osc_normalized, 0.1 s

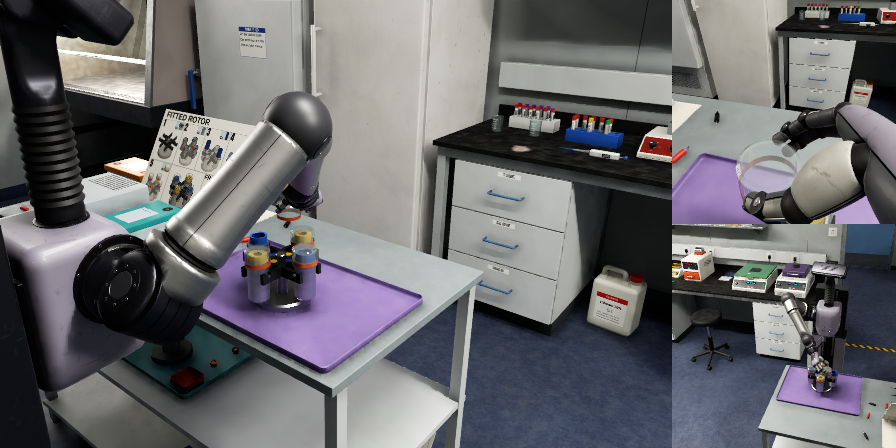R 561 71 191, 8 75 -65, 99 -10 0, 45, tips 13 11 105, 20 69 106, 5 68 106, -8 36 47. Base. Camera -280 -741 627, 72 59 -38, 63 -77 0

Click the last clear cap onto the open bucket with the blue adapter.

[-0.077, 0.048, -0.021, -0.008, 0.003, -0.107, 0.26, 0.000, 0.000, 0.000, 0.000, 0.000, 0.000, 0.000, 0.000, 0.000, 0.000, 0.000, 0.000, 0.000, 0.000, 0.000]
